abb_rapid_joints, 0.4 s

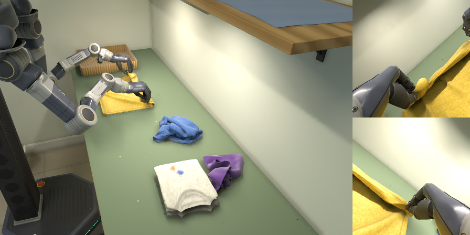R joints 10 41 -79 79 -19 -60 75, 577 56 829, 43 6 -90, 89 13 44, 0, tips 11 47 123, 20 44 124, 4 54 129, -13 47 122, -27 48 109. L joints 67 15 -42 94 48 -53 -42, 543 337 852, 43 -8 -90, -89 15 -44, 0, tips 15 -32 124, 20 -46 124, 4 -46 125, -12 -47 122, -28 -49 109. Torso joints 567. Base. Camera 353 -1200 1563, 25 79 -56, 96 -29 1
T_ROB_R: MoveAbsJ [10.1,41.1,-79.1,78.7,-19.2,-59.6,74.7], vmax, fine, tool0;
T_ROB_R: g_MoveTo 0.0;
T_ROB_R: Set_thumb [10.7,46.6,122.8];
T_ROB_R: Set_index [20.2,44.4,123.5];
T_ROB_R: Set_middle [4.1,54.2,128.6];
T_ROB_R: Set_ring [-12.6,46.8,122.0];
T_ROB_R: Set_little [-27.1,48.4,109.4];
T_ROB_L: MoveAbsJ [67.1,14.8,-41.6,94.0,48.3,-53.1,-41.8], vmax, fine, tool0;
T_ROB_L: g_MoveTo 0.0;
T_ROB_L: Set_thumb [15.1,-31.7,123.9];
T_ROB_L: Set_index [20.0,-46.5,124.3];
T_ROB_L: Set_middle [4.1,-45.8,125.2];
T_ROB_L: Set_ring [-12.5,-46.9,121.5];
T_ROB_L: Set_little [-28.0,-49.3,108.7];
Set_torso [567.1];
Set_base [0.0,0.0,0.0];

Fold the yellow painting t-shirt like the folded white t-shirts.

T_ROB_R: MoveAbsJ [12.8,35.6,-82.7,80.1,-30.6,-58.6,80.3], vmax, fine, tool0;
T_ROB_R: Set_thumb [16.3,59.1,118.0];
T_ROB_R: Set_index [19.8,38.5,121.2];
T_ROB_R: Set_middle [4.9,42.8,122.6];
T_ROB_R: Set_ring [-12.6,46.7,122.0];
T_ROB_R: Set_little [-27.0,48.4,109.4];
T_ROB_L: MoveAbsJ [72.4,5.6,-39.6,94.9,54.2,-52.6,-56.2], vmax, fine, tool0;
T_ROB_L: Set_thumb [16.8,-46.1,119.2];
T_ROB_L: Set_index [19.6,-38.6,121.1];
T_ROB_L: Set_middle [4.9,-41.1,122.4];
T_ROB_L: Set_ring [-12.5,-46.8,121.5];
